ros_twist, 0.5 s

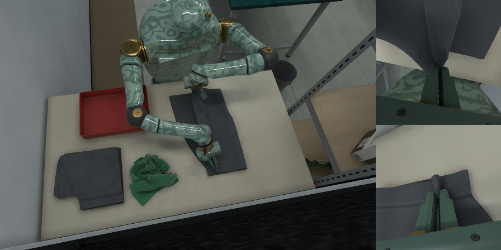R 706 -25 32, 64 19 -74, -6 -96 -29, 7. L 309 3 132, -26 5 -96, -17 -99 0, 4. Base. Camera 858 -291 1136, -33 18 -93, 35 94 6

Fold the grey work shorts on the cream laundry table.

right_twist: {linear: {x: -0.004, y: -0.023, z: 0.005}, angular: {x: 0.00, y: 0.00, z: 0.00}}
right_gripper: {position: 0.033}
left_twist: {linear: {x: -0.001, y: -0.010, z: -0.010}, angular: {x: 0.00, y: 0.03, z: 0.00}}
left_gripper: {position: 0.000}
cmd_vel: {linear: {x: 0.000, y: 0.000}, angular: {z: 0.000}}
